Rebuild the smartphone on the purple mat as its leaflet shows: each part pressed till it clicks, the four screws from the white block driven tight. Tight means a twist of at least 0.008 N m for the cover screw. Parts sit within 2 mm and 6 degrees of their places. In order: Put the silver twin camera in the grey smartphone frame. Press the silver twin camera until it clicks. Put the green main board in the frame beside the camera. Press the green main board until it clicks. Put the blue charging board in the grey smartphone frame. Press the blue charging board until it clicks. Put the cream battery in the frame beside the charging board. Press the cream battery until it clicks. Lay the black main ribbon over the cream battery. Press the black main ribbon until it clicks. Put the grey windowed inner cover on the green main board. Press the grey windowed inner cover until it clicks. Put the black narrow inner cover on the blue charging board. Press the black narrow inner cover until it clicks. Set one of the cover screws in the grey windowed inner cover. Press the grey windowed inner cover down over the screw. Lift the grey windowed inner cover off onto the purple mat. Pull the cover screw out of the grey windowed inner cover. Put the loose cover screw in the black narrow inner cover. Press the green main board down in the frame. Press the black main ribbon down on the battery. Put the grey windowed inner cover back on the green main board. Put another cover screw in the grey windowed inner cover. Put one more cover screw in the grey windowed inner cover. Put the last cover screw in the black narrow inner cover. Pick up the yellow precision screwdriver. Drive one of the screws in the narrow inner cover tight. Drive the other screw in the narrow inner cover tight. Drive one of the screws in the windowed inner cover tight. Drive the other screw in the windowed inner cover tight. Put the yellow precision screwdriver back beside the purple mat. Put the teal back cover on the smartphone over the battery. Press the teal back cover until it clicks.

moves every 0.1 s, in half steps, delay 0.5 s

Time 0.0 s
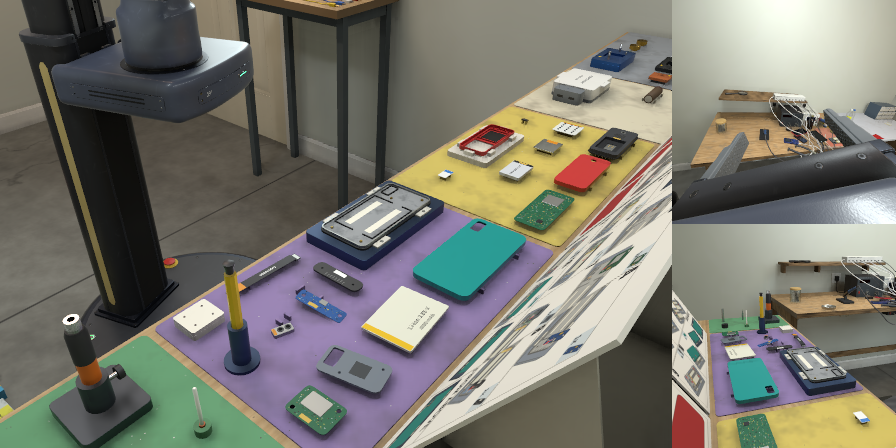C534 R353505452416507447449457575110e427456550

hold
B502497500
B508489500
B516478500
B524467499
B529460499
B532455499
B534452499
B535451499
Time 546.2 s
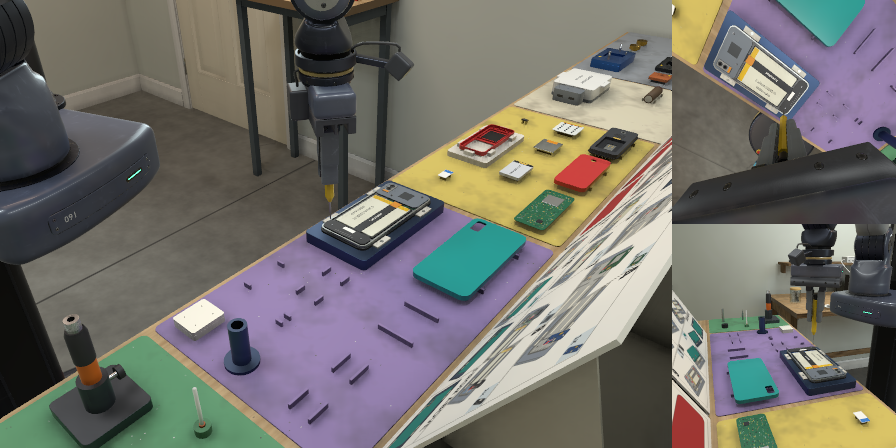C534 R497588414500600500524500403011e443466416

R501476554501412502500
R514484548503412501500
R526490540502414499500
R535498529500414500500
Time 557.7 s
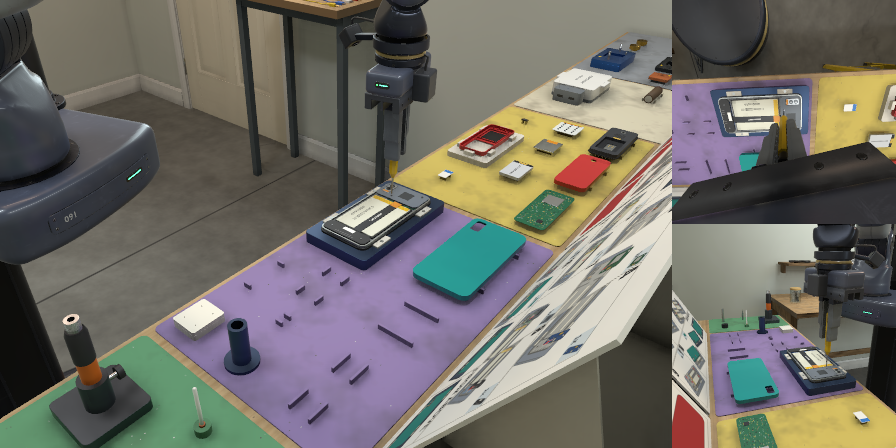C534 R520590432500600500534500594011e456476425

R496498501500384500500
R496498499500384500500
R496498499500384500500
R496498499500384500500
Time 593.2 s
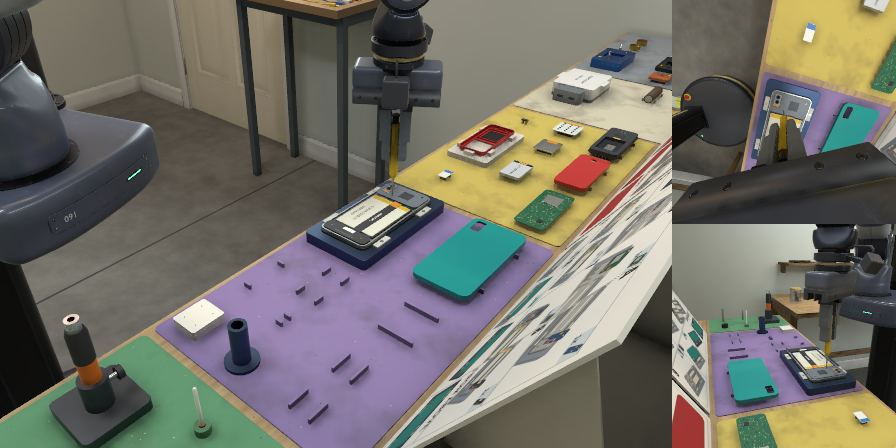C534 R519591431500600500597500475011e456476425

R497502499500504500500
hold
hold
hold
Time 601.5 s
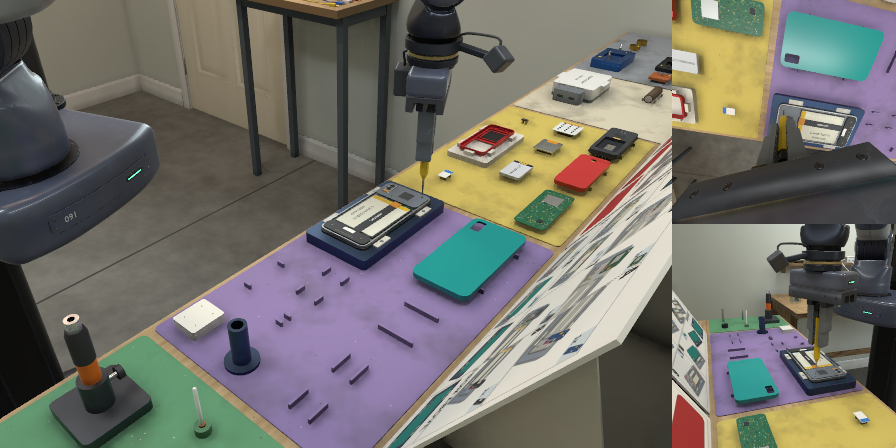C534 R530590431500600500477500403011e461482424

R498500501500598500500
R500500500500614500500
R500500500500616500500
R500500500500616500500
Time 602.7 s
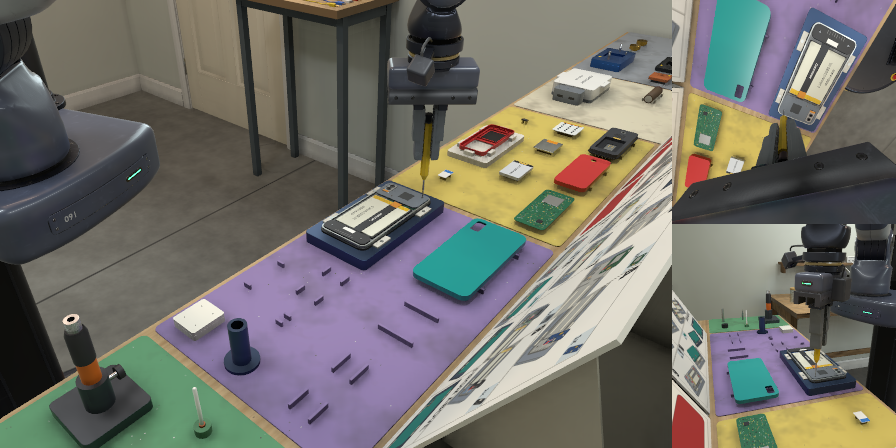C534 R530590431500600500401500512011e462482425

R497500497499614498500
R497500497499616498500
R497500497500616500500
R497500497502616499500
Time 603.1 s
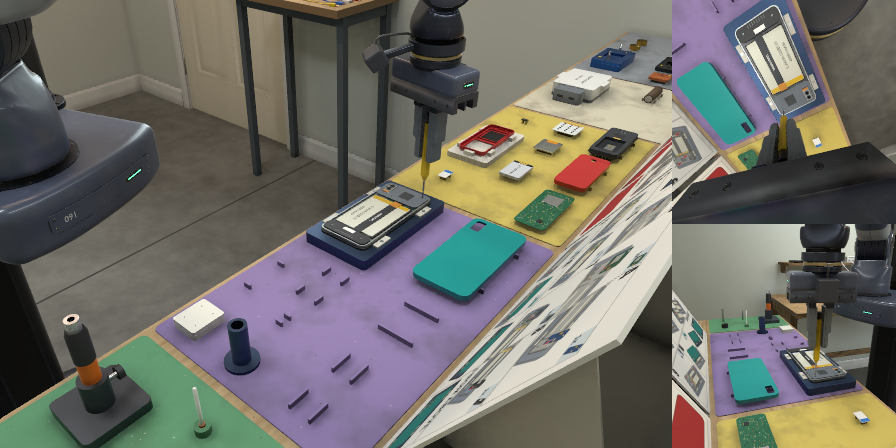C534 R531590431500600500446500584011e462483425

R495500497502614499500
R495500497500614500500
R496500499500616500500
R496500499500614500500
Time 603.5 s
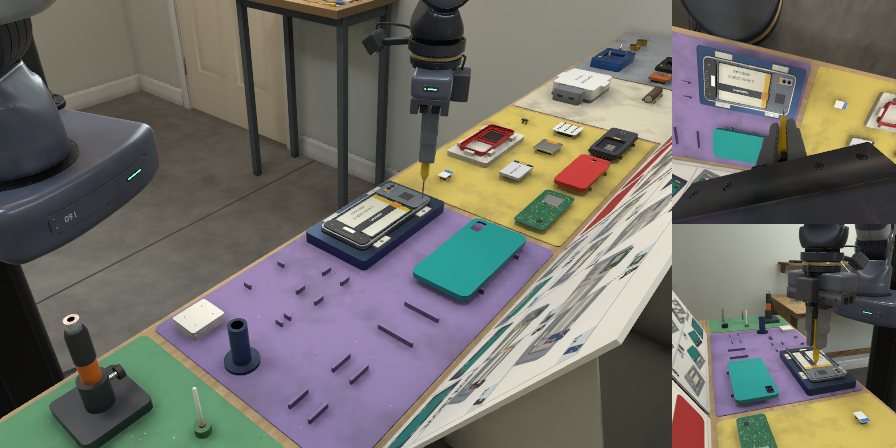C534 R531590430500600499531501595011e462482424

R496500499499616498500
R496500499499616498500
R496500501500614500500
R496500501500614500500
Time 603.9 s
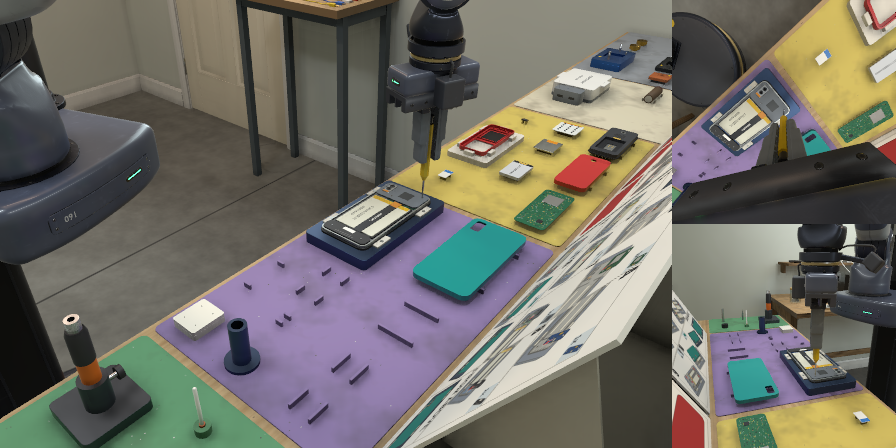C534 R530590430500600500593500537011e462482424

R496500501500606500500
R498500501500566500500
R497500499500522500500
R497500499
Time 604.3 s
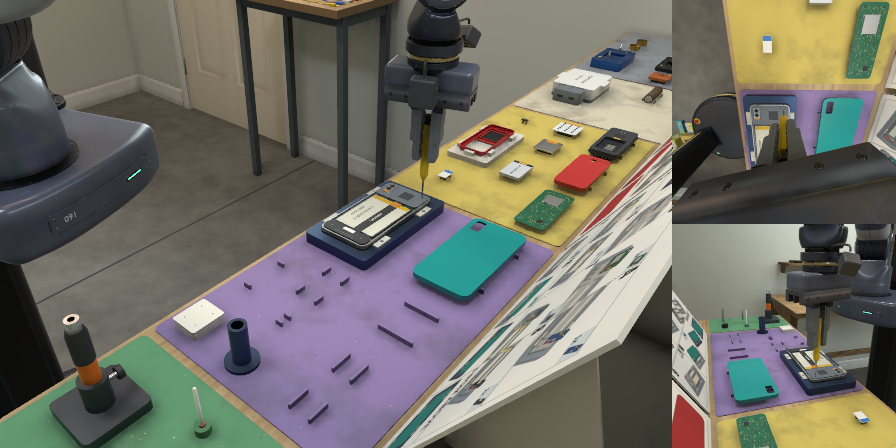C534 R530590430500600500587500451011e462482424

hold
hold
R497498499
R497496499500490500500
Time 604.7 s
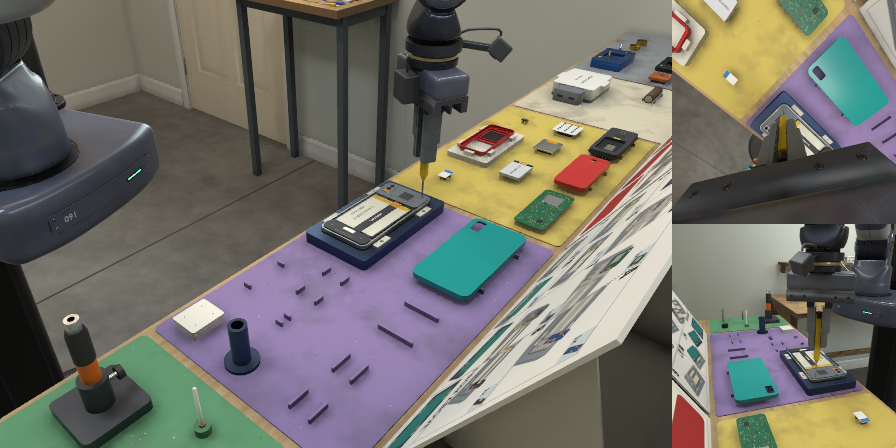C534 R530590431500600500534500406011e462482424

R499496498500450500500
R499496498500408500500
R499496496500388500500
R499496496502386499500
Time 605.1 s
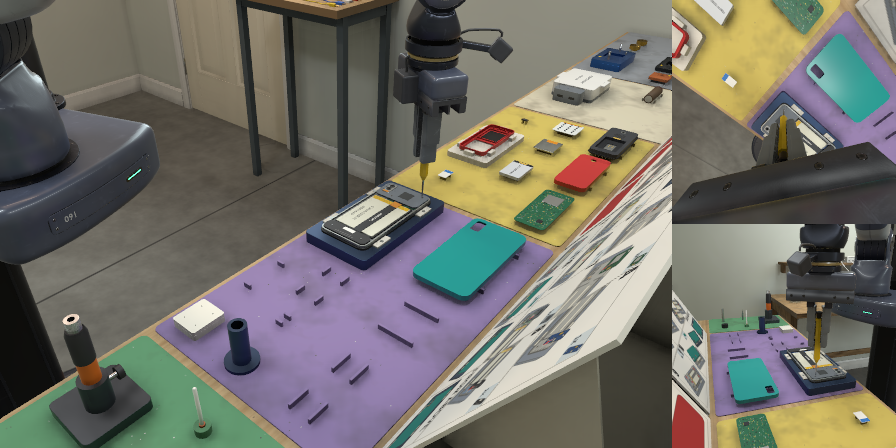C534 R530590431500600500532500405011e462482424

R499498498502388499500
R499498498500386500500
R500498500500386500500
R500498500500384500500
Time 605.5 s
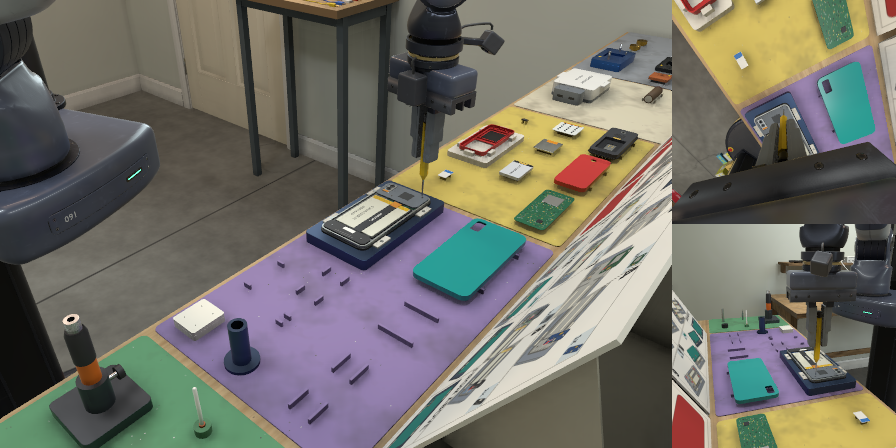C534 R530590430499600500573500431011e462482424

R500498500500384500500
R500498500500384500500
R500498500500386500500
R500498500500386500500
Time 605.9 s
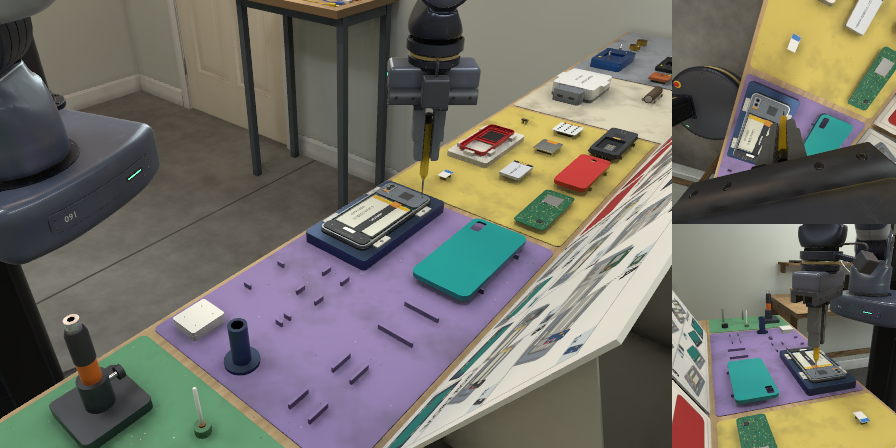C534 R530590430500600500599500511011e462482424

R498498501500386500500
R496500501500386500500
R496498501500386500500
R498498501500384500500
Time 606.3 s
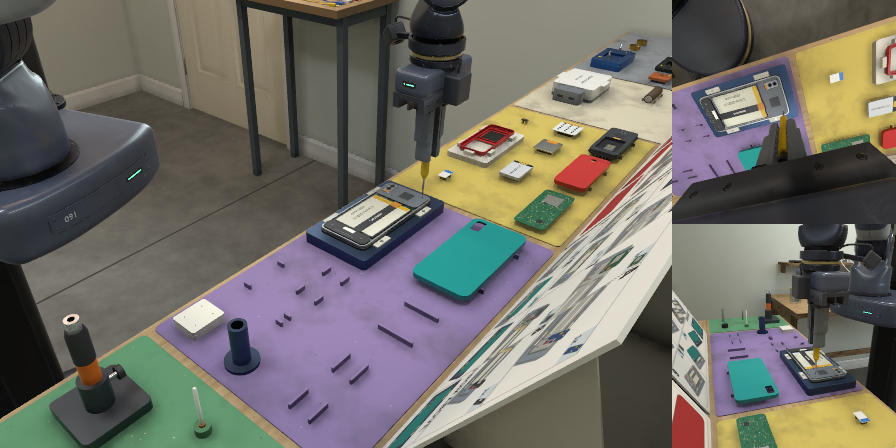C534 R531590430500600500554500584011e462482424

R498498501500384500500
R496498501500384500500
R496498501500384500500
R496498499500384500500
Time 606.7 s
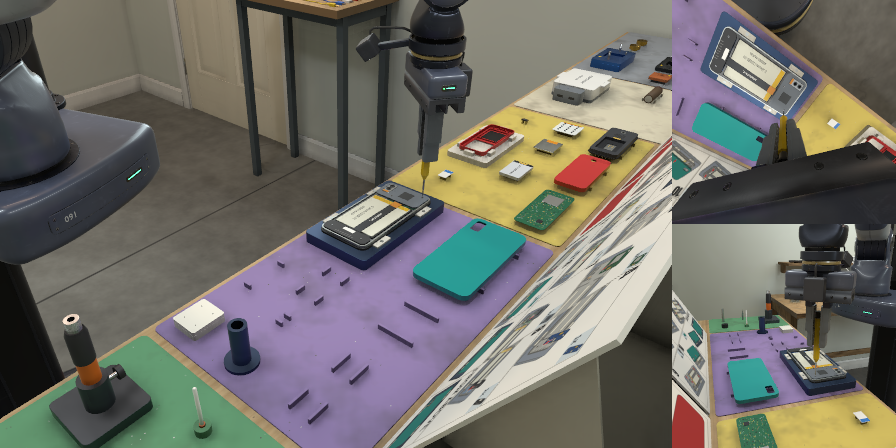C534 R531590431500600500471500596011e462482424

R496498499500384500500
R496498499500384500500
R495498497500386500500
R495498497500386500500
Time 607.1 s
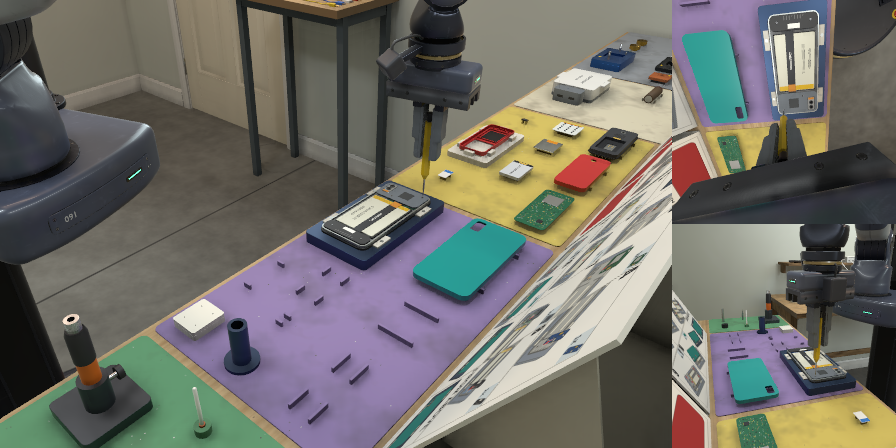C534 R531590431500600500408500538011e462482425

R495498497500384500500
R497498497502394499500
R497498499502434499500
R497498499
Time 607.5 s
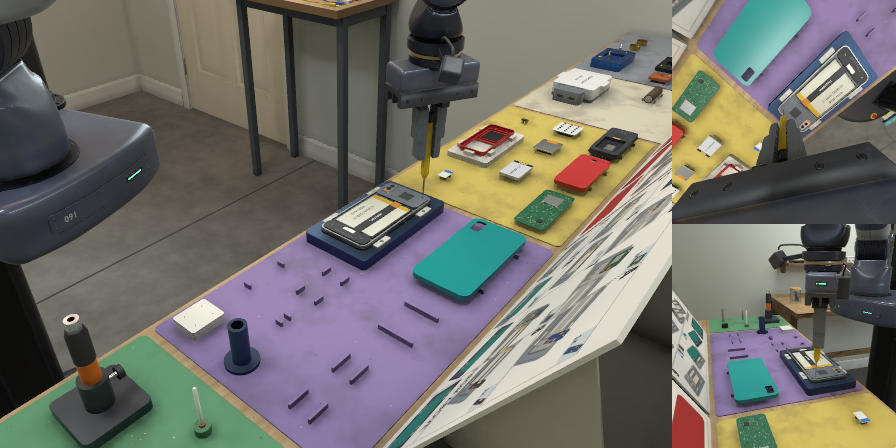C534 R530590431500600500412500453011e462482425

hold
R497498499499500498500
hold
R497498499500498500500
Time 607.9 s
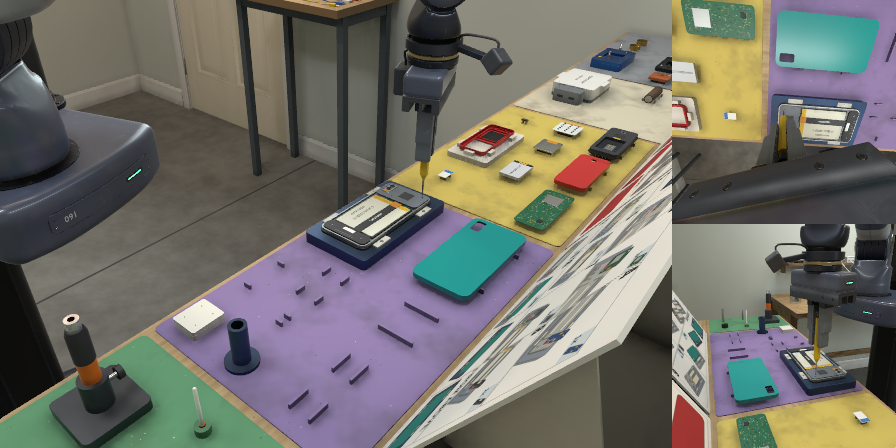C534 R530590431500600500473500404011e461482425

hold
hold
R497500499
R497502499
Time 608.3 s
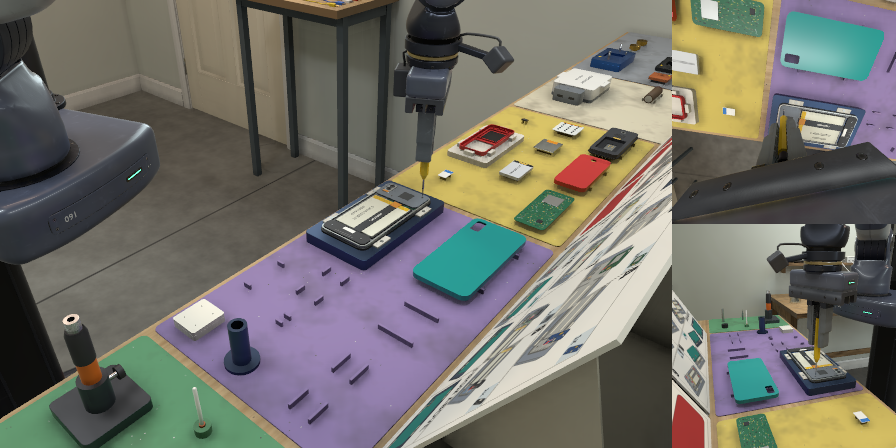C534 R530590431500600500477500403011e461482424

hold
hold
R498500501500550500500
R498500501500598500500
R500500500500614500500
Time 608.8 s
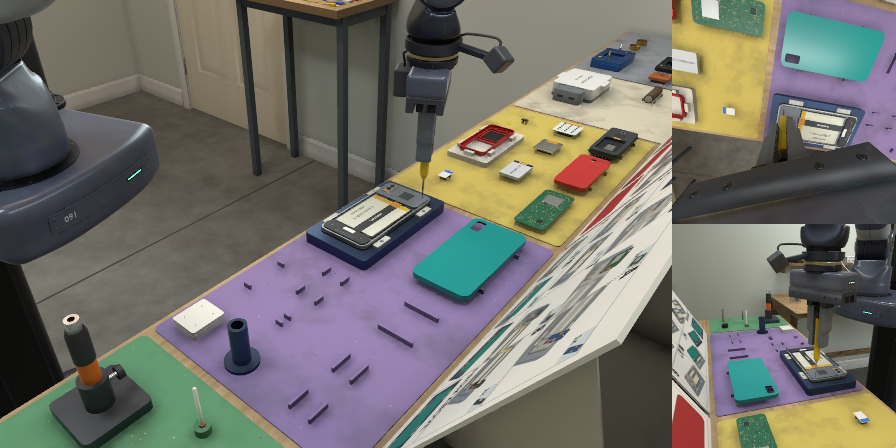C534 R530590431500600500478500403011e461482424

R500500500500616500500
R500500500500614500500
R500500500500614500500
R499500498500614500500
